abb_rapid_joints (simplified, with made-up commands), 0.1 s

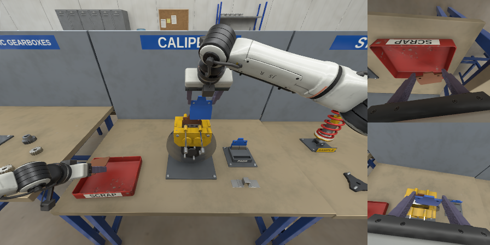R joints 100 23 -80 88 -118 88 65, 634 -88 1139, 64 -3 -77, -4 -100 0, 84. L joints 69 74 -95 107 -137 40 -114, 541 392 842, 61 0 -79, -13 99 -10, 83. Torso joints 381. Base. Camera 159 -3 1367, 82 -3 -57, -3 -100 0
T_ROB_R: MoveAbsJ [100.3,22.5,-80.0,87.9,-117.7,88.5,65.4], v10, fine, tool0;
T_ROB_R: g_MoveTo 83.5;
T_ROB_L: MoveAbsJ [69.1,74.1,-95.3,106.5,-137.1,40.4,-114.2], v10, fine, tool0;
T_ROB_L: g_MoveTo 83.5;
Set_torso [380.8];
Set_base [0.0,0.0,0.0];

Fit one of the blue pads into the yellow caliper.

T_ROB_R: MoveAbsJ [101.4,19.1,-81.3,86.5,-117.5,88.3,67.6], v200, fine, tool0;
T_ROB_R: g_MoveTo 73.5;
T_ROB_L: MoveAbsJ [67.9,73.9,-96.7,106.6,-140.1,39.4,-117.9], v100, fine, tool0;
T_ROB_L: g_MoveTo 73.5;
